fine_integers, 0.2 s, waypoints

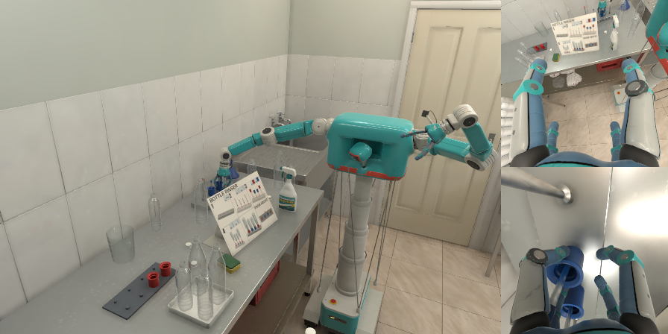R 250 -820 69, 4 -9 -100, 70 71 -3, 55, tips 0 -37 123, 31 0 122, 0 31 122, -37 0 123. L 456 227 577, 7 -74 -67, -86 -39 34, 126, tips 0 73 123, 73 0 123, 0 -73 123, -73 0 123. Base. Camera 1962 256 1041, -82 -42 -39, -46 89 1
24982,-82002,6850,11668,28350,-955,5482,0,-3691,12308,3132,0,12241,0,3132,12245,-3714,0,12311,45627,22691,57707,20886,-11380,5983,12610,0,7272,12312,7281,0,12307,0,-7280,12308,-7279,0,12309,0,0,0

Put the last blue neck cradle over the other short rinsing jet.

24904,-82026,6828,11660,28350,-950,3471,0,-2691,12108,2232,0,12041,0,2232,12045,-2214,-100,12012,45656,22688,57695,20885,-11383,5989,12610,0,7274,12311,7282,0,12307,0,-7282,12307,-7282,0,12307,-49,-1,-1
